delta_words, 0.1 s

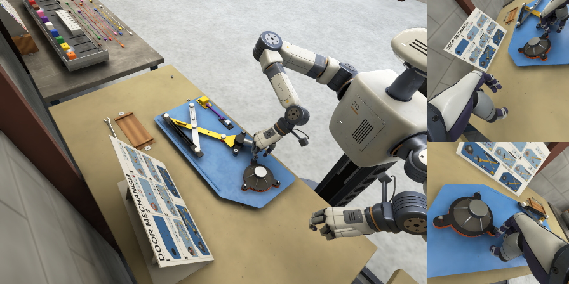R 239 770 570, -1 100 0, -96 0 -26, 12, tips 15 26 124, 16 62 124, 7 44 74, -10 40 66, -22 39 59. L 366 664 242, 0 100 1, 98 0 -18, 47, tips 15 -16 124, 24 -78 125, 6 -78 125, -10 -41 66, -21 -39 60. Base. Camera 826, 5 77 63, 100 -6 0

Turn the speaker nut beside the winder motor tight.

R left 2 near 11 open 2t500499500i499505501m499500500r500500500l501500499 L right 0 close 1t500500500i500500500m500500500r500500500l500500500 B500500500
